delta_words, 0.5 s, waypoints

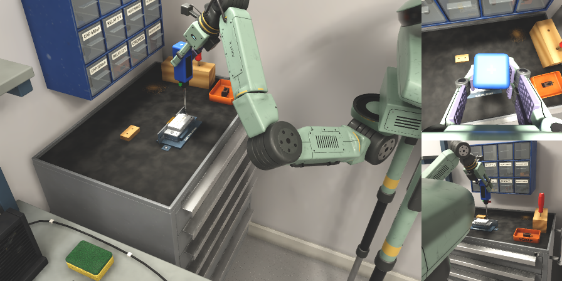R -82 492 1018, -52 78 36, 57 0 82, 41. Base. Camera 734, 0 61 79, 100 0 0

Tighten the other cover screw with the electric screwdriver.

R right 5 down 28 away 11 tipaway 0 close 9 B500500500
